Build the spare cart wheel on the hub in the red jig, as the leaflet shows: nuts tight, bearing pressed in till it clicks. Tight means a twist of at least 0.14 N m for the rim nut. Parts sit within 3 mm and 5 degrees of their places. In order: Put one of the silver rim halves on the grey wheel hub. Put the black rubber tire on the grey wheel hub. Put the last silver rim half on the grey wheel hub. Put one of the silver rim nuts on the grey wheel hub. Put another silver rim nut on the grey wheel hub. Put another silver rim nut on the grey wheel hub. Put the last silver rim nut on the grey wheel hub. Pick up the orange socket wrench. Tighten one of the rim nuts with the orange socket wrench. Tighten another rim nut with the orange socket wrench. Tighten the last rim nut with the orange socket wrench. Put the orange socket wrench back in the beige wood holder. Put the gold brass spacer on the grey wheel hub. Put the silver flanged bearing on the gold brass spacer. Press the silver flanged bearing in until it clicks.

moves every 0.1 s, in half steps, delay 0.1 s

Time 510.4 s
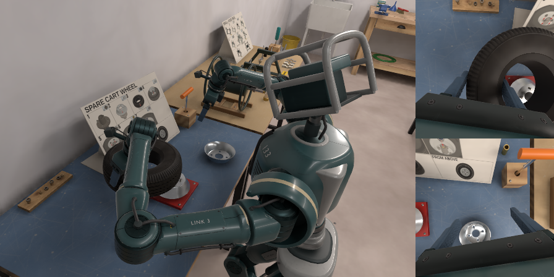C534 R513665542473594520522486596110e593638557 L454668436468593516557505582071e479632352

L579504564506522497500
L568514553504520498500
L553522543504516498500
L535536527
L520544514506504495500
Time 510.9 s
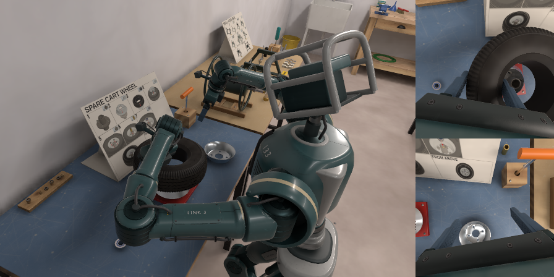C534 R513665542473594520522486596110e593638557 L471673450471593522570505571071e476634363

L509546505
L504540502
L502526502
L502516500
L502504500
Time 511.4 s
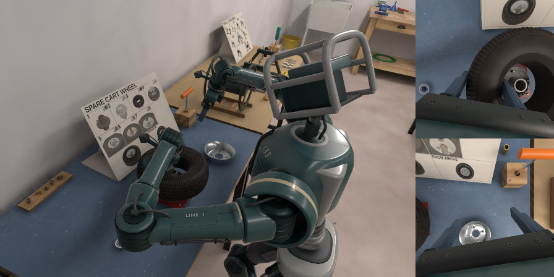C534 R513665542473594520522486596110e593638557 L472684451472593522571505570071e476640364

hold
L504494502506502495500
L502494502508500495500
L502496500
hold
